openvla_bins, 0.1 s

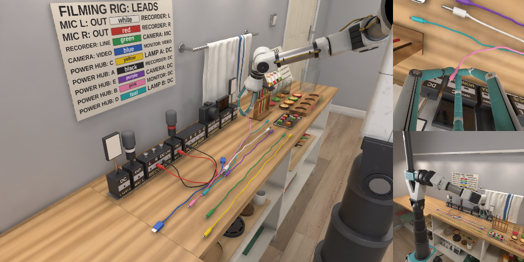R 231 -85 1291, -16 77 62, -76 30 -58, 4, tips 0 -17 198, 4 1 199, -4 1 199. Base. Camera 600, 0 -89 -46

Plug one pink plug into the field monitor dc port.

122 135 131 129 120 125 21 128 128 128 128 128 128 128 128 128 128 128 128
